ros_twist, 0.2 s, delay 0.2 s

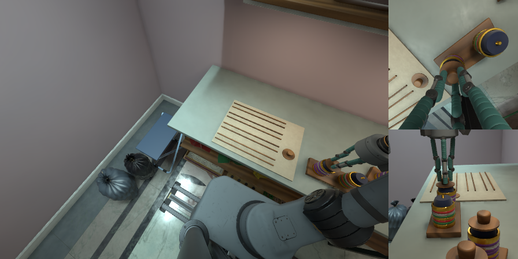R 478 -273 133, 0 0 -100, 10 -99 0, 27. Base. Camera -2 201 788, 43 24 -87, 49 -87 0

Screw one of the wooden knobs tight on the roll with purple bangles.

twist: {linear: {x: 0.003, y: -0.004, z: 0.000}, angular: {x: 0.00, y: 0.00, z: -0.23}}
gripper: {position: 0.021}
cmd_vel: {linear: {x: 0.000, y: 0.000}, angular: {z: 0.00}}
